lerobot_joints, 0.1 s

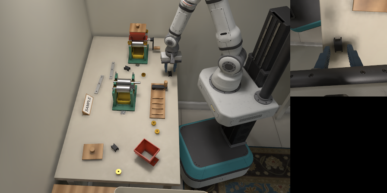R joints 43 21 143 -3 16 -119, 286 -226 43, -1 1 -100, 98 -19 -1, 38. Torso joints 482. Base. Camera 711 799 1142, -16 -61 -77, -96 26 -1
{"j1.pos": 42.8, "j2.pos": 21.2, "j3.pos": 143.3, "j4.pos": -2.6, "j5.pos": 15.7, "j6.pos": -119.3, "grip.pos": 34, "t1.pos": 482.4, "forward.pos": 0.0, "left.pos": 0.0, "turn_left.pos": 0.0}

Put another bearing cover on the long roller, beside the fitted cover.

{"j1.pos": 43.0, "j2.pos": 23.3, "j3.pos": 143.6, "j4.pos": -2.4, "j5.pos": 13.4, "j6.pos": -120.2, "grip.pos": 34, "t1.pos": 482.4, "forward.pos": -0.1, "left.pos": 0.0, "turn_left.pos": 0.0}
